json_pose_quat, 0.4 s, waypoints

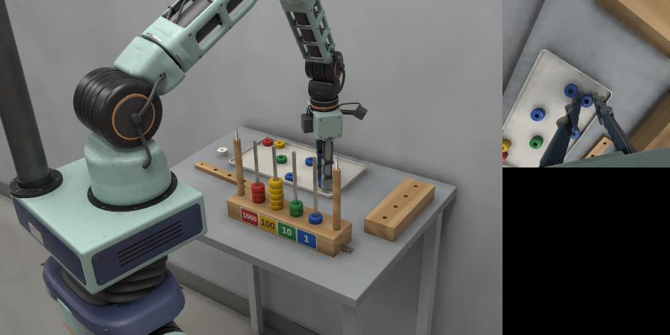R 559 60 31, -1 0 -100, -53 -85 0, 29. Base. Camera -379 -819 781, 55 68 -49, 75 -66 -7
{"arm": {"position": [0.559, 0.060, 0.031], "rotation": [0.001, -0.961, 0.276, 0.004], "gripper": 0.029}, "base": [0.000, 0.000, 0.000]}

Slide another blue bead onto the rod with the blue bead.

{"arm": {"position": [0.558, 0.058, 0.047], "gripper": 0.021}}
